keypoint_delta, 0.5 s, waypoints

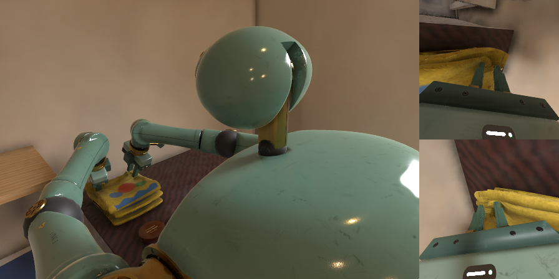R -322 413 819, -42 85 32, 67 53 -52, 22. L -418 409 728, -31 85 43, -50 -53 68, 22. Base. Camera 487, -2 35 94, 100 6 0

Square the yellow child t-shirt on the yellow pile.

R496504501498498502504503497 L495506501501500499502500499 B500500500
